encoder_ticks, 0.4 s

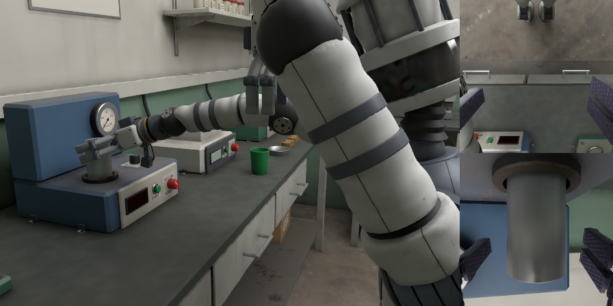R joints 135 -15 -20 42 74 -12 -51, 778 -119 183, 93 13 -34, -13 99 0, 108. L joints 165 7 87 68 -35 -112 71, 281 2 323, 0 0 -100, 0 100 0, 120. Torso joints 404. Camera 88 660 418, 37 -90 -25, -93 -38 -1
3580,1872,1818,2530,2892,1914,1468,108,3929,2123,3033,2825,1645,777,2859,120,404

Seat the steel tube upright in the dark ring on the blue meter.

3698,2046,2223,2732,2813,2121,1168,108,3926,2124,3038,2825,1642,775,2861,120,404
